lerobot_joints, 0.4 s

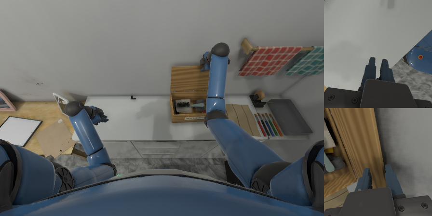R joints 5 41 84 5 -93 -97, 744 -260 348, 54 3 -84, 84 5 54, 30. L joints 30 5 115 17 -111 -79, 452 358 189, 26 -18 -95, -82 -56 -12, 13. Torso joints 767. Base. Head 0 58. Camera 100 0 882, 53 0 -85, 0 -100 0
{"right_j1.pos": 5.4, "right_j2.pos": 40.8, "right_j3.pos": 84.3, "right_j4.pos": 4.7, "right_j5.pos": -93.0, "right_j6.pos": -97.2, "right_grip.pos": 32, "left_j1.pos": 30.0, "left_j2.pos": 5.0, "left_j3.pos": 114.7, "left_j4.pos": 17.5, "left_j5.pos": -110.7, "left_j6.pos": -79.5, "left_grip.pos": 14, "t1.pos": 767.3, "forward.pos": 0.0, "left.pos": 0.0, "turn_left.pos": 0.0, "pan.pos": 0.1, "tilt.pos": 57.9}

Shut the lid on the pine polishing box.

{"right_j1.pos": 6.3, "right_j2.pos": 34.0, "right_j3.pos": 95.1, "right_j4.pos": 5.9, "right_j5.pos": -92.8, "right_j6.pos": -97.4, "right_grip.pos": 32, "left_j1.pos": 30.0, "left_j2.pos": 5.0, "left_j3.pos": 114.7, "left_j4.pos": 17.4, "left_j5.pos": -110.7, "left_j6.pos": -79.5, "left_grip.pos": 14, "t1.pos": 767.3, "forward.pos": 0.0, "left.pos": -0.1, "turn_left.pos": 0.0, "pan.pos": 0.1, "tilt.pos": 57.9}
